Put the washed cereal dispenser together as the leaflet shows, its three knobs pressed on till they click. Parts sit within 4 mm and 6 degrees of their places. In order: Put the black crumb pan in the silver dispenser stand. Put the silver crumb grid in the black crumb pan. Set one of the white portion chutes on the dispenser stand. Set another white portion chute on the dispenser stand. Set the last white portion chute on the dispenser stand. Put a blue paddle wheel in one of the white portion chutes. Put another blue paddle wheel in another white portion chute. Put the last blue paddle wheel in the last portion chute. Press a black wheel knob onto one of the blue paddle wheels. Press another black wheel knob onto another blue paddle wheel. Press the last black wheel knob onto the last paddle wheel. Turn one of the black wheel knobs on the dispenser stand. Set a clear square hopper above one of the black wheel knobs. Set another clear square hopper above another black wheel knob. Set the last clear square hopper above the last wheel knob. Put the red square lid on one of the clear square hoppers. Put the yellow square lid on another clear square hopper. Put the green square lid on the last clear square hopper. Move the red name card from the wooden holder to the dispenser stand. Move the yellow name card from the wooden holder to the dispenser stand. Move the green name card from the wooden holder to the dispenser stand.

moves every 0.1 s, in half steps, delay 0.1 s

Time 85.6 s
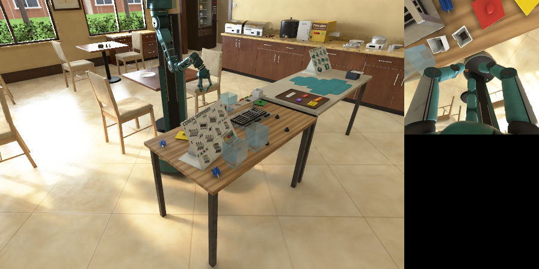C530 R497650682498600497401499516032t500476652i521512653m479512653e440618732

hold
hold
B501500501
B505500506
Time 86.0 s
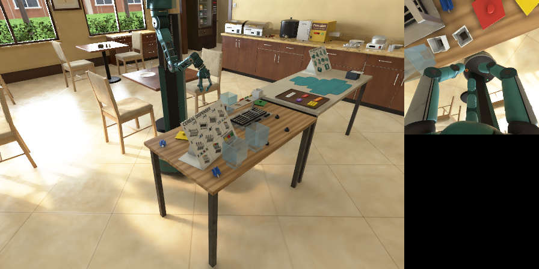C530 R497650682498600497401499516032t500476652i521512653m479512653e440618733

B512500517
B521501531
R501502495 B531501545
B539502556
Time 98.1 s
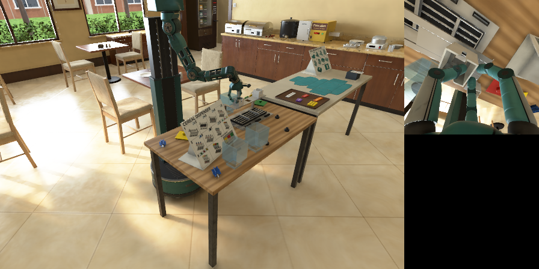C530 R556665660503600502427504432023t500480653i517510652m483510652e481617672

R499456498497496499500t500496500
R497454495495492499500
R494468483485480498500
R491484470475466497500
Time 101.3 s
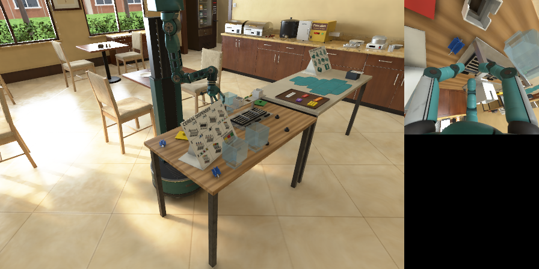C530 R524671661537593509557470576032t500475653i521512652m479512652e451626686

R471530525481448530500
R471536522482450532500
R476540519486458527500
R484542512489468521500
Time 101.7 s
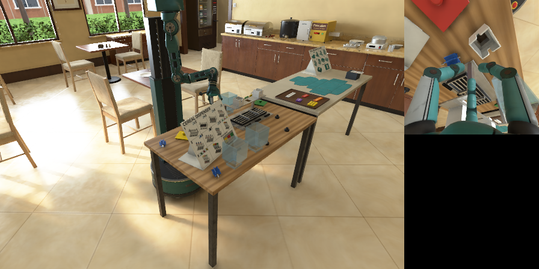C530 R517678666511599504527493596032t500475653i521512652m479512652e450626687

R490542506494482513500
R497534502
R500520500
R500508500
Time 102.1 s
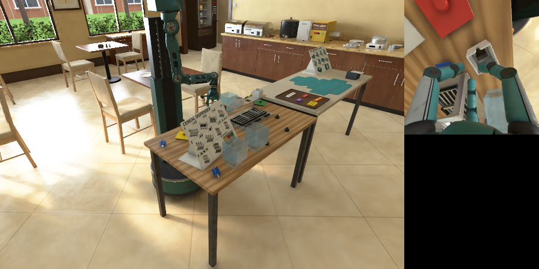C530 R514687668499600500512500599032t500475653i521512652m479512652e451626687

R500502500
hold
hold
R500510500t500505500i496498500m504498500
R503520501
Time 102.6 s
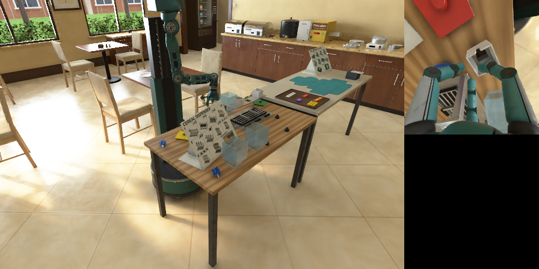C530 R514688668500600500512500599032t500475653i521512652m479512652e451626687

R503528501t500505500i496498500m504498500
R500530500t500505500i496498500m504498500
R498526501t500505500i496498500m504498500
R500520500t500505500i496498500m504498500
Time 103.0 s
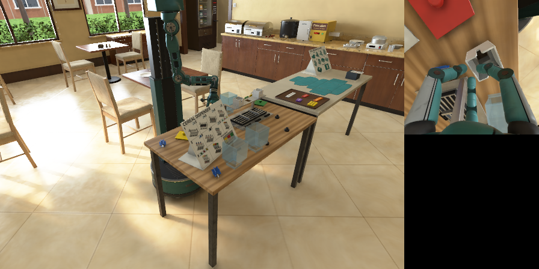C530 R515693668500600500512500599021t500482653i516509652m484509652e452626687

R500512500t500505500i496498500m504498500
Rt500505500i496498500m504498500
Rt500505500i496498500m504497500
Rt500505500i496498500m504497500
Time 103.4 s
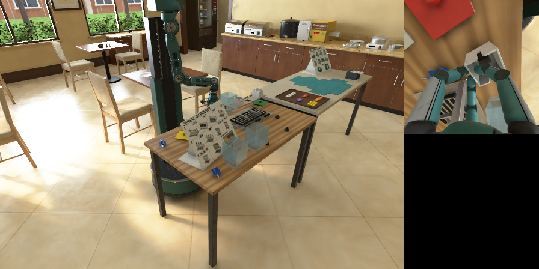C530 R515696668500600500512500599010t500488653i512507652m488507653e452626687

Rt500506500i499500500m505497500
Rt500500499m505497500
Rt500502499i497498499m502499499
R500500500t500511494i485492492m512493492
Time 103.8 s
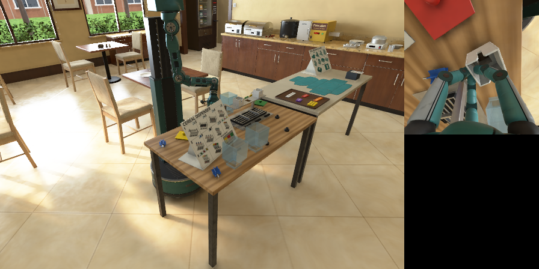C530 R515696668500600500512500599004t500492653i511507653m492505653e452626687

Rt500520488i475486483m522487482
Rt500525484i469482475m529483475
Rm528484476
Rt500523485i471483476
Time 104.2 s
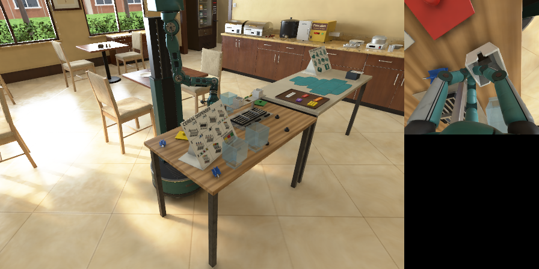C530 R515696668500600500512500599000t500494652i509505652m494503652e452626687

hold
hold
R500482500
R503460501
R509434504500496500500
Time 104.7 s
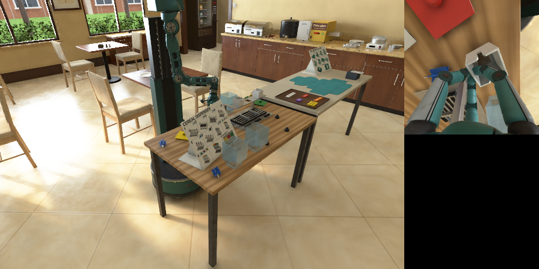C530 R515693668500600500512500599000t500494652i509505652m494503652e452626687

R520412506500488500500
R542394515500478500500
R562388521500468500500
R577392526501460502500
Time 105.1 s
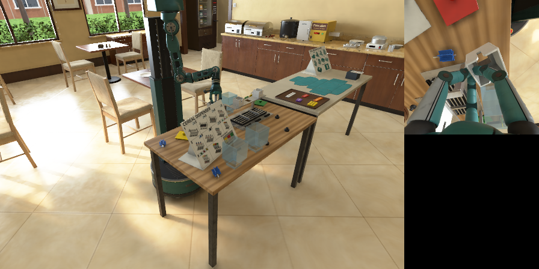C530 R521673670501600500500500600000t500494652i509505652m494503652e454626687

R585398528501454502500
R596406531500448500500
R601416532500446500500
R609428534500442500500
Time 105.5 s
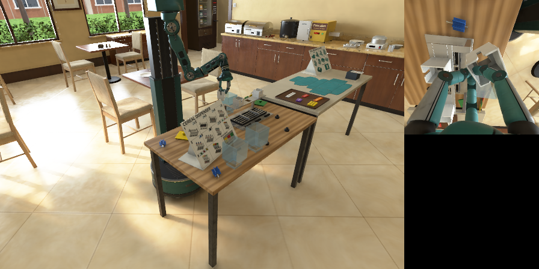C530 R541651677500600500464500593000t500494652i509505652m494503652e472622689

R615440536502438499500
R620460537502436499500
R623480538501434497500
R619508536501436497500
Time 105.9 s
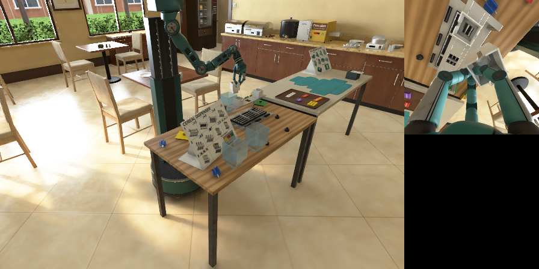C530 R567640685499600500425499566000t500494652i509505652m494503652e493612691

R608534533501442497500
R582558523501458497500
R550572514502472496500
R523564507502486496500
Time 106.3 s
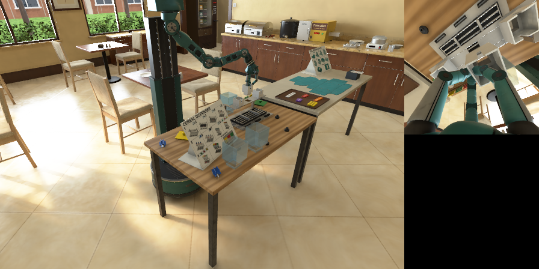C530 R588648691499600499406499533000t500494652i509505652m494503652e506601692

R505544501
R499526498
hold
hold
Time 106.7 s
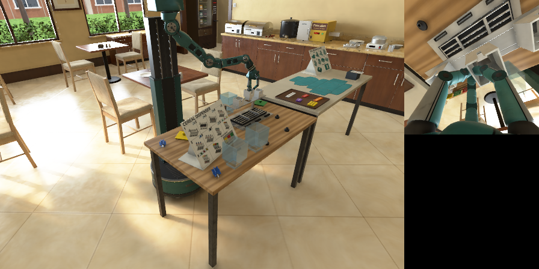C530 R590657691500600500404500530000t500494652i509505652m494503652e508599692

R500502500
hold
hold
hold
R498500501497500502500
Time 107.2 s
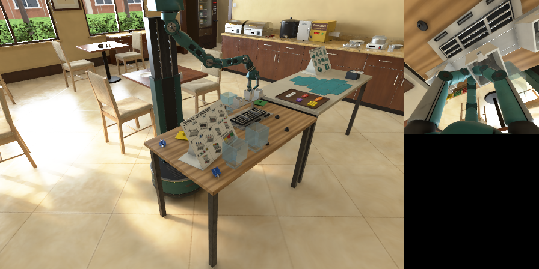C530 R590657691500600500405500530000t500494652i509505652m494503652e507600692

R498502501494498506500
R499506503494498506500
R501510502
R501510502498500501500
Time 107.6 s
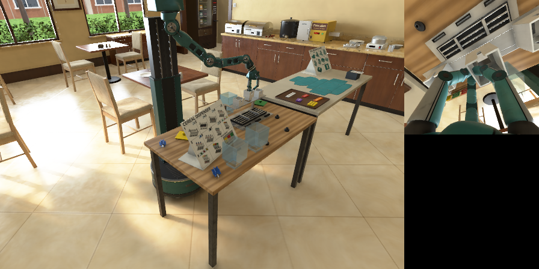C530 R590658691497600497404498529000t500494652i509505652m494503652e509598693

R500510500
R500510500
R500510500
R500510500
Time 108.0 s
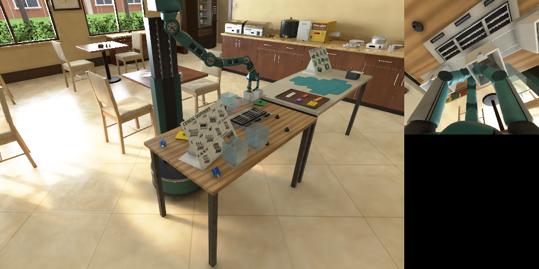C530 R590660692497600496404498529000t500494652i509505652m494503652e510597693

R500512500
R497512499
R500510500
R500510500
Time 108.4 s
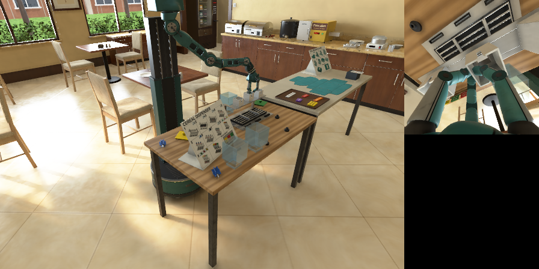C530 R590663692497600496404498529000t500494652i509505652m494503652e510597693

R500510500
R499512498
R500510500
R500506500
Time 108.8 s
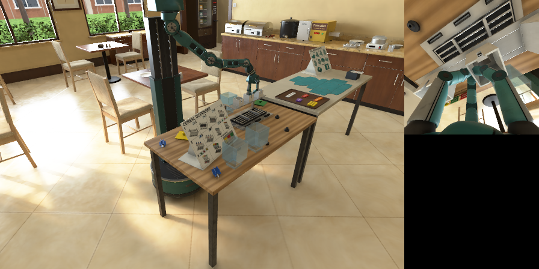C530 R590665692497600496404498529000t500494652i509505652m494503652e510596693

hold
hold
R498504501t500515491i480488486m519489486
R498500501500500500500t500504498i495497497m505497497
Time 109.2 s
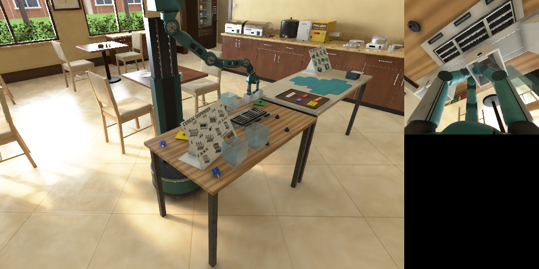C530 R590665692497600496404499529000t500494652i509505652m494503651e511596693

Rt500499500i501500500m499500500
R497500499t500499500i501500500m499501500
R497500499t500498500i501500500m499501500
Rt500498499i501501499m498501499
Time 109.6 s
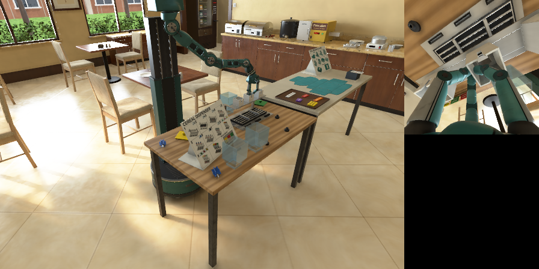C530 R590665692497600496404499529003t500492652i511507653m492504652e510597693

Rt500492500i505503499m494503500
Rt500488500i508505499m490506500
Ri506503500m492504501
Rt500496501i501501501m496502501
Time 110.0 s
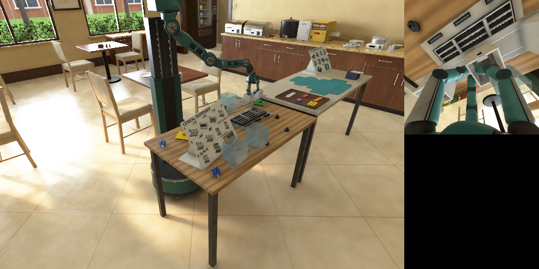C530 R590665692497600496404498529016t500484652i515509652m487507652e510597693

R500496500t500502501i498499501m501499501
R500482500t500501500i499500500m501499500
R500468500t500507497i492495496m509495496
R496452498t500502500i498499500m501499500
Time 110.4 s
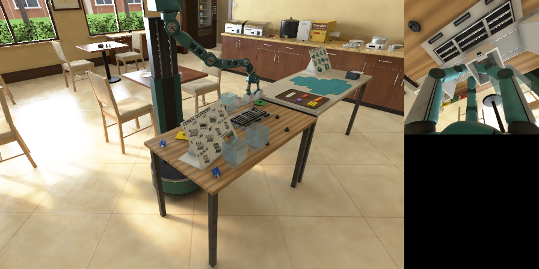C530 R590664692497600496404499529021t500481653i517510653m484509653e509597693

R490444495502504499500t500504499i495497498m505497498
R465448484505514497500t500507497i491495496m508495496
R438460470511524496500t500498501i501501501m497501501
R411472458516534495500t500496502
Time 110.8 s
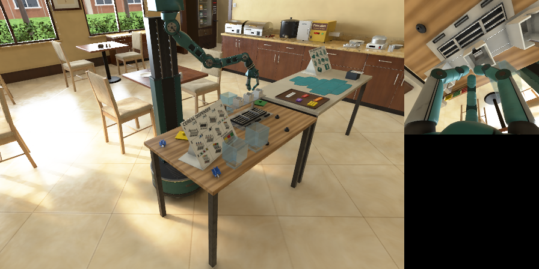C530 R587652690499600498406500533007t500487651i510506650m491505650e505602692

R391480451520542495500
R380490448523546496500
R376500446526546496500
R385522441525546494500
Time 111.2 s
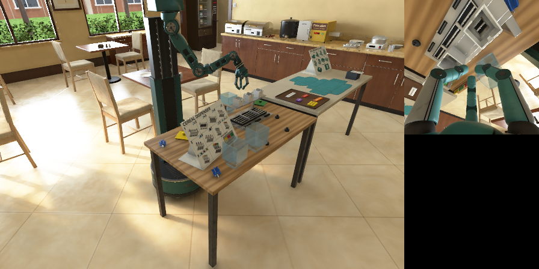C530 R565647681506599512419498559016t500484653i514508652m486508652e486616686

R398544435522546494500
R413566429521546492500
R425582426518544491500
R434594425515542491500
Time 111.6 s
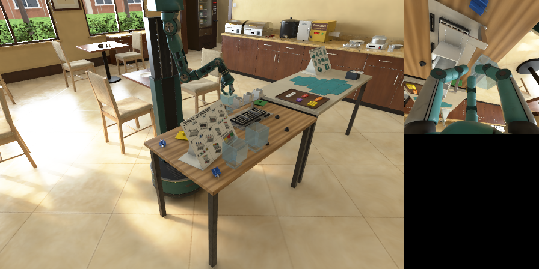C530 R542656667519595525444489582016t500483653i514508652m486508652e462624683

R442598427514540492500
R447602431515538493500
R454604439515536493500
R469596456511530496500
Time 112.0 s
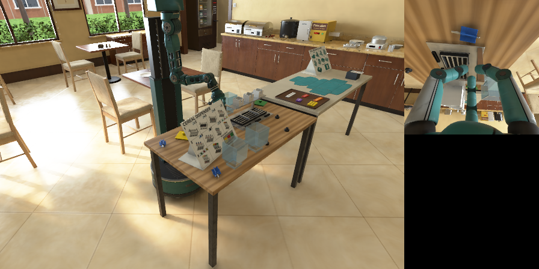C530 R529677652534589529470481594017t500483653i514508652m486508652e448626685

R487580475506520499500
R503558493502510499500
R509538504
R509520507
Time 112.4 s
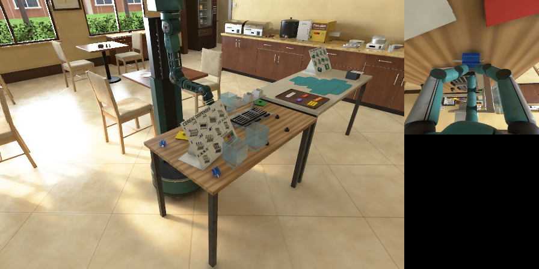C530 R525695646541586530485474596017t500483653i514508652m486508652e448626685

hold
R502500499
hold
R500500500
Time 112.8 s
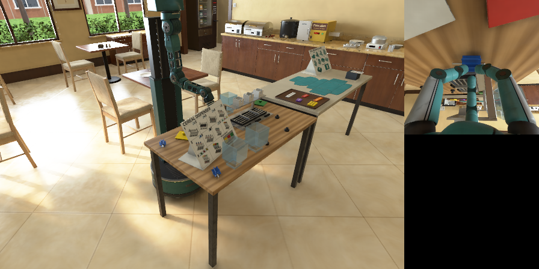C530 R527697646541587529485475596017t500483653i514508652m486508652e449626684

hold
R501502502
R504508502
R508514505
R511518507
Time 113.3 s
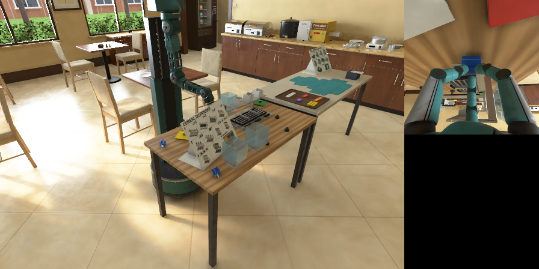C530 R527699647541587529485475596017t500483653i514508652m486508652e449626684

R511522507
R511522507
R509518507
hold
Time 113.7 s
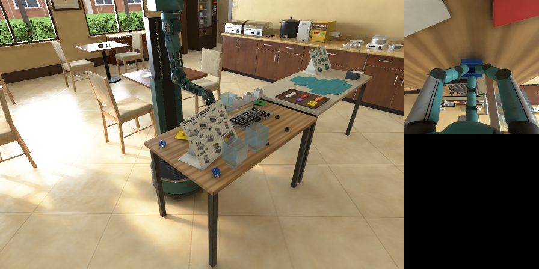C530 R530703648541587529485475596017t500483653i514508652m486508652e452626683

hold
R498502501
hold
Rt500502500i498499500m502499500
Rt500504500i496498500m504498500
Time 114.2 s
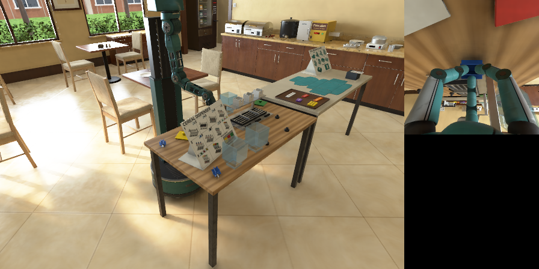C530 R530704648541587529485475596016t500484652i514508652m486508652e452626683

Rt500504500
Rt500504500i496498500m504498500
Rt500504500i496498500m504498500
Rt500504500i496498500m501500500
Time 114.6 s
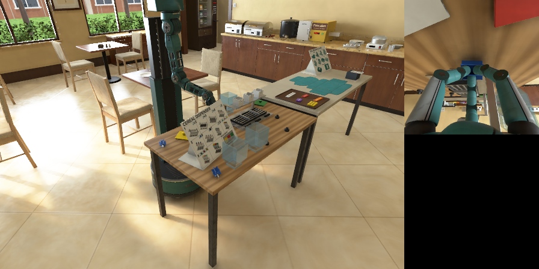C530 R530704649541587529485475596008t500489652i510506652m489506653e452626683

Rt500505500i495497500
Rt500505500i495497500m500500499
Rt500507496i490494494m512493494
Rt500514490i481489485m522487486
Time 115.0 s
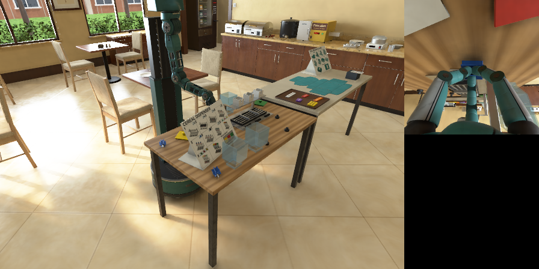C530 R530704649541587529485475596003t500492653i507504654m488507653e452626683

Rt500520486i475486478m528484479
Rt500514491i482490486m520488486
Rt500513492i483490487m519489487
hold
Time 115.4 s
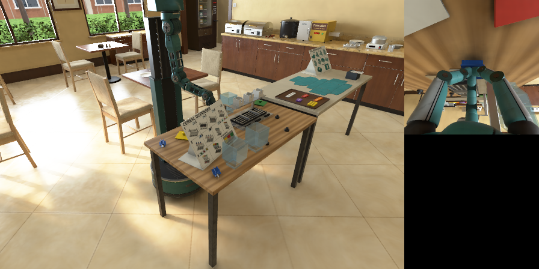C530 R530704649541587529485475596000t500493651i506503652m491505652e452626683

hold
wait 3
R500482500
R500460500
R500432504497498502500
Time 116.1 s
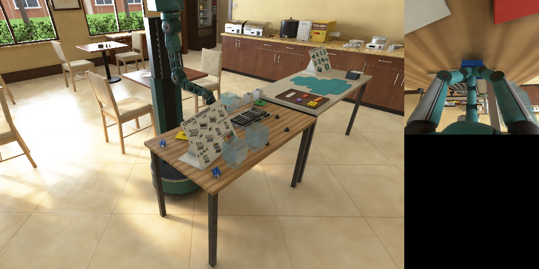C530 R530701648541587529485475596000t500493651i506503652m491505652e452626683

R501406509492496507500
R507384515488492514500i482490486m520488486
R515372517485490521500t500516490i480488484m523487484
R531368521486488523500t500518489i477487482m525486482
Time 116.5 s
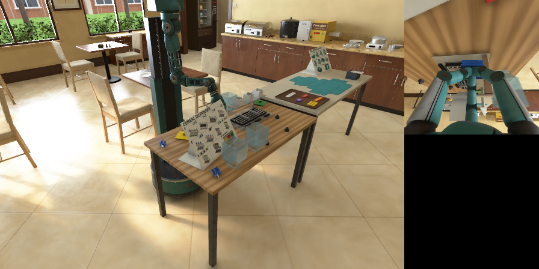C530 R530679651533592523483482597000t500493651i506503652m491505652e449626685

R550374521487488524500t500518488i476486480m526485480
R575388525488492523500
R595404529489494521500
R600424538485496521500
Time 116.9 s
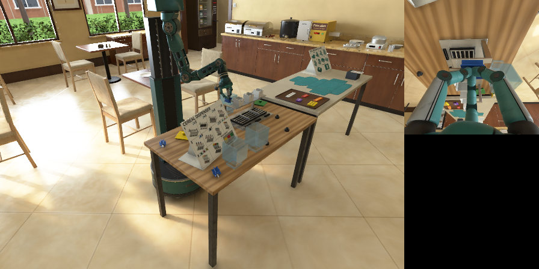C530 R543653655516598515479489597000t500494651i506503651m491505652e468623680

R592442545482498520500t500516490i479488483m523487483
R565474542483498515500t500512493i483490488m519489488
R537504531486496511500
R516524516
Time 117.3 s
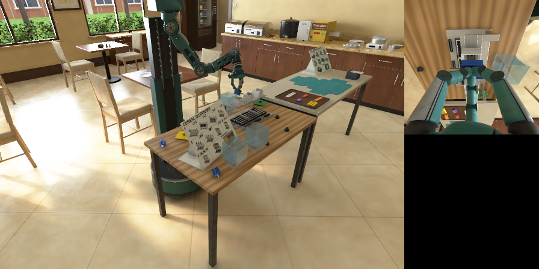C530 R560645664502600503478498598000t500493651i506503652m491505652e493612683

R505530504498500501500
R499522498
R499510498
hold
